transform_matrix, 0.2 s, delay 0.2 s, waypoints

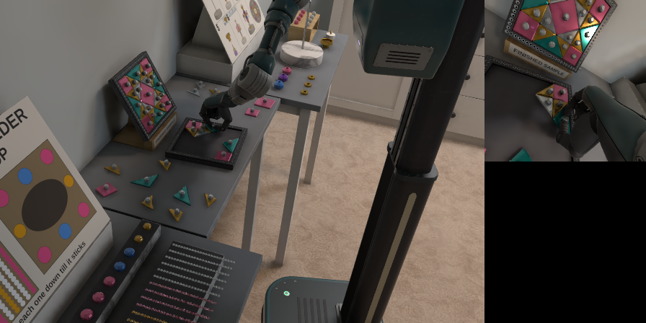R 409 -221 815, 4 -2 -100, 84 -54 4, 2, tips 18 34 106, 19 57 108, 7 44 64, -10 42 57, -22 41 52. Base. Camera 333 1042 1640, -1 -80 -60, -100 -5 8
matrix: 0.537 0.842 0.042 0.409 0.843 -0.537 -0.017 -0.221 0.008 0.044 -0.999 0.815; gripper: 0.002; thumb: 0.018 0.034 0.106; index: 0.019 0.057 0.108; middle: 0.007 0.044 0.064; ring: -0.010 0.042 0.057; little: -0.022 0.041 0.052
base: 0.000 0.000 0.000

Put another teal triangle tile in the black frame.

matrix: 0.544 0.838 0.043 0.409 0.839 -0.544 -0.019 -0.221 0.007 0.046 -0.999 0.818; gripper: 0.007; thumb: 0.018 0.030 0.107; index: 0.019 0.060 0.108; ring: -0.010 0.043 0.057; little: -0.021 0.042 0.052
base: 0.000 -0.001 0.000
